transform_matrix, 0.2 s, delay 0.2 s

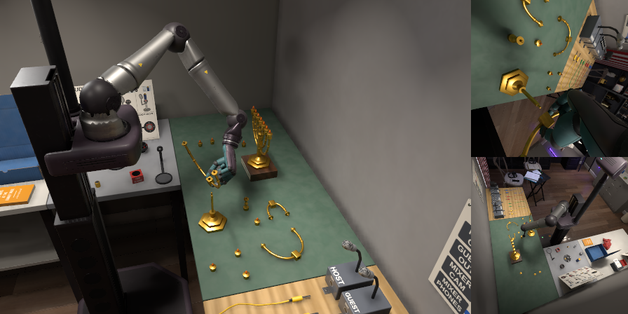R 375 -29 198, -84 -15 -52, 43 -77 -47, 12, tips 16 27 124, 15 65 125, 7 45 62, -10 43 56, -22 42 51. Base. Camera 205 -1037 1024, 20 79 -58, 97 -24 0
matrix: 0.336 0.427 -0.840 0.375 0.617 -0.773 -0.146 -0.029 -0.712 -0.469 -0.523 0.198; gripper: 0.012; thumb: 0.016 0.027 0.124; index: 0.015 0.065 0.125; middle: 0.007 0.045 0.062; ring: -0.010 0.043 0.056; little: -0.022 0.042 0.051
base: 0.000 0.000 0.000

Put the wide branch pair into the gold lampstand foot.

matrix: 0.390 0.114 -0.914 0.375 0.479 -0.873 0.096 -0.048 -0.786 -0.475 -0.395 0.192; gripper: 0.000; thumb: 0.019 0.065 0.107; index: 0.022 0.028 0.106
